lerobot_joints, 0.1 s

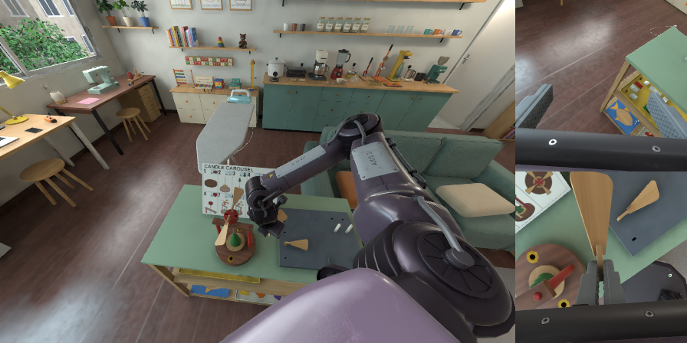R joints 92 50 -125 118 -71 -25 49, 381 -271 236, 9 -27 -96, -95 -32 0, 5. L joints -1 113 -111 141 74 1 -112, 240 397 347, 83 -2 -56, 7 -99 13, 110. Torso joints 917. Base. Head -34 43. Camera 137 -30 874, 60 -42 -69, -56 -83 1
{"right_j1.pos": 92.3, "right_j2.pos": 50.4, "right_j3.pos": -125.1, "right_j4.pos": 118.0, "right_j5.pos": -71.2, "right_j6.pos": -25.4, "right_j7.pos": 48.8, "right_grip.pos": 5, "left_j1.pos": -0.9, "left_j2.pos": 112.9, "left_j3.pos": -110.9, "left_j4.pos": 140.7, "left_j5.pos": 74.5, "left_j6.pos": 1.0, "left_j7.pos": -112.2, "left_grip.pos": 100, "t1.pos": 916.8, "forward.pos": 0.0, "left.pos": 0.0, "turn_left.pos": 0.0, "pan.pos": -34.2, "tilt.pos": 43.1}

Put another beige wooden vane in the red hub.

{"right_j1.pos": 94.6, "right_j2.pos": 50.5, "right_j3.pos": -124.5, "right_j4.pos": 119.7, "right_j5.pos": -71.3, "right_j6.pos": -25.5, "right_j7.pos": 40.3, "right_grip.pos": 0, "left_j1.pos": -0.9, "left_j2.pos": 112.9, "left_j3.pos": -110.9, "left_j4.pos": 140.7, "left_j5.pos": 74.5, "left_j6.pos": 1.1, "left_j7.pos": -112.2, "left_grip.pos": 100, "t1.pos": 916.8, "forward.pos": 0.0, "left.pos": 0.1, "turn_left.pos": 0.0, "pan.pos": -34.0, "tilt.pos": 43.1}
